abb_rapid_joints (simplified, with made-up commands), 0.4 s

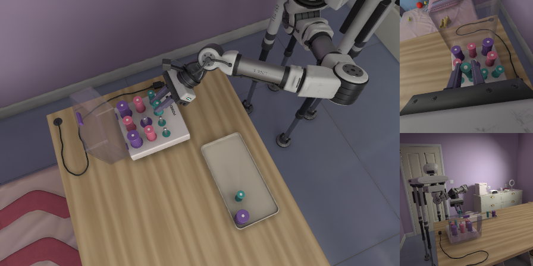R joints -59 107 80 118 111 54 -54, 818 -81 170, 74 -26 -62, -34 -94 -1, 22. Torso joints 554. Base. Camera 1021 330 959, -27 -29 -92, -73 68 0
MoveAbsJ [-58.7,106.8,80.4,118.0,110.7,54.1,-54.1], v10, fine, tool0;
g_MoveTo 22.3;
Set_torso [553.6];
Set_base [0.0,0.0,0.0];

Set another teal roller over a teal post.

MoveAbsJ [-58.2,103.0,84.9,119.5,117.9,52.8,-56.9], v150, fine, tool0;
g_MoveTo 0.3;
